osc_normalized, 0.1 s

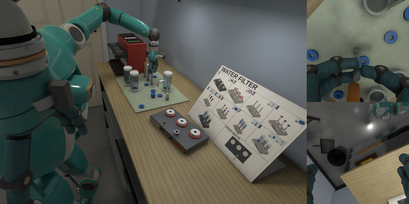R 260 -320 350, 0 0 -100, 0 100 0, 126, tips 0 -75 146, 12 74 147, -12 74 147. L 375 566 97, 1 0 -100, -29 -96 0, 1, tips 0 11 130, 12 -7 131, -12 -8 131. Base. Camera 398 -478 571, -1 83 -56, 100 4 5

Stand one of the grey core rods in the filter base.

[0.000, 0.000, 0.000, 0.000, 0.000, 0.000, -1.00, 0.000, 0.000, 0.000, 0.000, 0.000, 0.000, 0.000, 0.000, 0.000, 0.000, 0.000, 0.000, 0.000, 0.000, 0.000, 0.98, 0.000, 0.010, -0.003, 0.000, -0.011, -0.003, 0.000, -0.009, -0.002, 0.000, 0.000, 0.000]
